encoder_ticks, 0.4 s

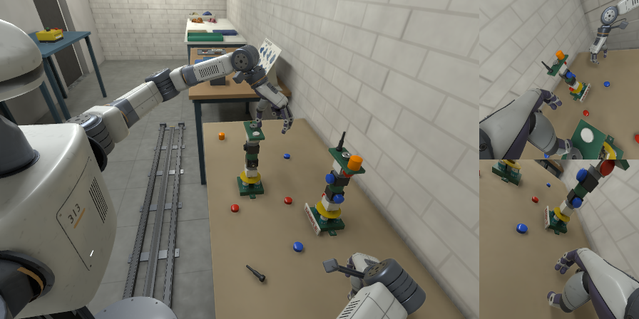R joints 74 23 -75 55 94 -57 -36, 706 -99 46, 0 0 -100, 50 86 0, 44, tips 15 17 124, 24 76 125, 6 76 126, -10 40 66, -22 39 60. L joints 98 64 -75 93 96 -74 0, 583 316 290, 0 -2 -100, -86 51 -1, 68, tips 13 -6 124, 24 -90 125, 7 -90 125, -10 -40 66, -21 -39 59. Torso joints 577. Base. Camera 354 -366 669, 15 80 -59, 99 -16 3
2894,2311,1190,2672,3120,1398,1639,44,15,17,124,24,76,125,6,76,126,-10,40,66,-22,39,60,3162,2775,1189,3108,3141,1208,2051,68,13,-6,124,24,-90,125,7,-90,125,-10,-40,66,-21,-39,59,577,0,0,2048

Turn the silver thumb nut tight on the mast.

2895,2310,1190,2673,3119,1398,1640,44,15,17,124,24,76,125,6,76,126,-10,40,66,-21,39,60,3158,2825,1201,3172,3148,1205,2071,70,15,-5,124,24,-90,125,7,-90,126,-10,-40,65,-21,-39,59,577,0,0,2048
